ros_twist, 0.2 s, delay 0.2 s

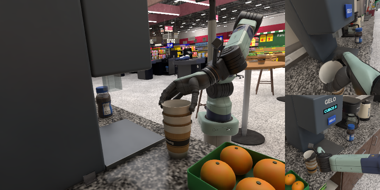R 589 -291 163, 68 -38 -63, -47 -88 4, 81, tips 15 -1 125, 21 95 125, 4 95 125, -12 92 122, -27 93 108. Camera 1080 -317 318, -96 -15 -23, -13 99 -8

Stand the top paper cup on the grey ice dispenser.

twist: {linear: {x: 0.004, y: -0.006, z: 0.061}, angular: {x: 0.18, y: 0.30, z: 0.01}}
gripper: {position: 0.065}
thumb: {thumb_x: 0.000, thumb_y: 0.000, thumb_z: 0.000}
index: {index_x: 0.000, index_y: 0.000, index_z: 0.000}
middle: {middle_x: 0.000, middle_y: 0.000, middle_z: 0.000}
ring: {ring_x: 0.000, ring_y: 0.000, ring_z: 0.000}
little: {little_x: 0.000, little_y: 0.000, little_z: 0.000}
